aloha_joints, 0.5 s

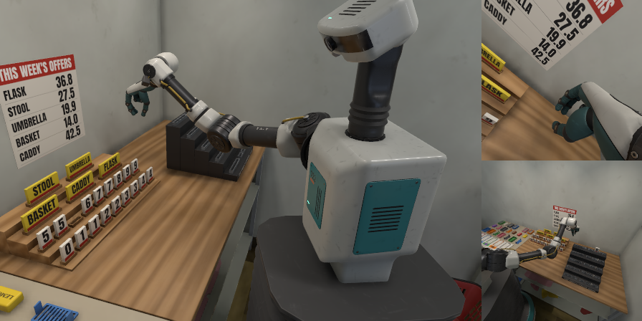R joints 61 49 68 27 -87 -6, 542 -654 240, 1 -16 -99, 94 -34 7, 19, tips 15 30 124, 23 64 125, 7 64 125, -10 40 66, -21 39 60. Torso joints 267. Base. Camera 330 480 619, -15 -88 -44, -99 12 9
[1.069, 0.861, 1.184, 0.477, -1.519, -0.104, 0.20, 0.015, 0.030, 0.124, 0.023, 0.064, 0.125, 0.007, 0.064, 0.125, -0.010, 0.040, 0.066, -0.021, 0.039, 0.060, 0.267, 0.000, 0.000, 0.000]

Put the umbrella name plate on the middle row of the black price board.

[1.168, 0.588, 1.056, 0.258, -1.450, -0.020, 0.20, 0.015, 0.029, 0.124, 0.023, 0.064, 0.125, 0.007, 0.064, 0.125, -0.010, 0.040, 0.066, -0.021, 0.039, 0.060, 0.267, 0.000, 0.000, 0.000]
